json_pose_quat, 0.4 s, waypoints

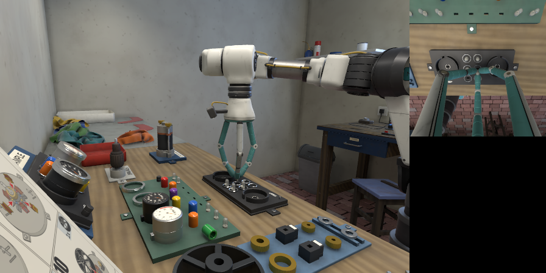R 472 -189 896, 0 0 -100, -34 -94 0, 5, tips 0 -9 199, 8 5 200, -8 5 199. Camera 746 387 1126, -30 -93 -20, -95 30 1
{"arm": {"position": [0.472, -0.189, 0.896], "rotation": [0.000, 0.985, -0.173, -0.001], "gripper": 0.005, "thumb": [0.000, -0.009, 0.199], "index": [0.008, 0.005, 0.200], "middle": [-0.008, 0.005, 0.199]}}

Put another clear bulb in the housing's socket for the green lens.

{"arm": {"position": [0.472, -0.189, 0.884], "gripper": 0.000, "thumb": [0.000, -0.002, 0.197], "index": [-0.003, -0.002, 0.196], "middle": [0.002, 0.000, 0.196]}}
